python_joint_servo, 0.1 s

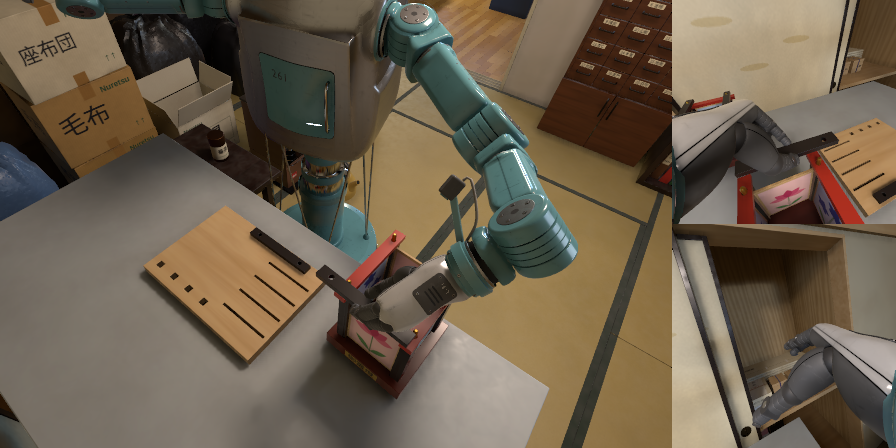R joints 96 57 -42 131 33 -104 113, 525 -292 480, 85 26 -45, 44 -83 36, 96, tips 15 -12 123, 21 106 124, 4 106 125. L joints 83 48 -40 50 98 -83 -7, 621 374 230, -14 -56 -81, -97 25 0, 7, tips 15 -30 124, 15 -61 126, 7 -45 64. Torso joints 264. Base. Camera 868 434 690, -59 -26 -77, -43 90 3
right.servo_j([1.672, 0.993, -0.731, 2.294, 0.581, -1.808, 1.974])
right.gripper.move(0.096)
right.move_thumb(0.015, -0.012, 0.123)
right.move_index(0.021, 0.106, 0.124)
right.move_middle(0.004, 0.106, 0.125)
left.servo_j([1.445, 0.841, -0.692, 0.866, 1.708, -1.447, -0.123])
left.gripper.move(0.007)
left.move_thumb(0.015, -0.030, 0.124)
left.move_index(0.015, -0.061, 0.126)
left.move_middle(0.007, -0.045, 0.064)
torso.move(0.264)
base.move(0.000, 0.000, 0.000)

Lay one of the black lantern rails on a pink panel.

left.servo_j([1.459, 0.890, -0.735, 0.848, 1.764, -1.461, -0.165])
left.gripper.move(0.000)
left.move_thumb(0.015, -0.038, 0.122)
left.move_index(0.016, -0.053, 0.124)
